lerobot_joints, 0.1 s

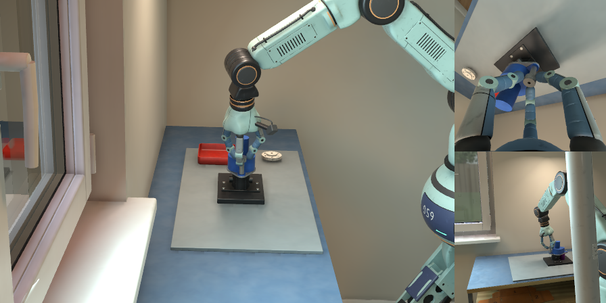R joints 12 34 80 -14 61 -7, 518 -181 126, -12 -23 -97, 99 3 -13, 23, tips 0 -21 146, 16 10 146, -16 10 146. Torso joints 241. Base. Camera 1174 1484 781, -33 -88 -34, -94 34 3
{"j1.pos": 12.4, "j2.pos": 34.2, "j3.pos": 80.5, "j4.pos": -14.3, "j5.pos": 60.6, "j6.pos": -7.4, "grip.pos": 16, "thumb_x.pos": 0.0, "thumb_y.pos": -20.9, "thumb_z.pos": 146.4, "index_x.pos": 15.9, "index_y.pos": 10.3, "index_z.pos": 146.2, "middle_x.pos": -16.3, "middle_y.pos": 9.6, "middle_z.pos": 146.3, "t1.pos": 240.9, "forward.pos": 0.0, "left.pos": 0.0, "turn_left.pos": 0.0}

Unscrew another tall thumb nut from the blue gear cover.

{"j1.pos": 13.9, "j2.pos": 38.5, "j3.pos": 72.4, "j4.pos": -9.7, "j5.pos": 70.0, "j6.pos": 15.1, "grip.pos": 11, "thumb_x.pos": 0.0, "thumb_y.pos": -16.9, "thumb_z.pos": 146.4, "index_x.pos": 13.3, "index_y.pos": 7.8, "index_z.pos": 146.3, "middle_x.pos": -12.3, "middle_y.pos": 7.6, "middle_z.pos": 146.3, "t1.pos": 240.8, "forward.pos": -0.1, "left.pos": 0.2, "turn_left.pos": 0.0}
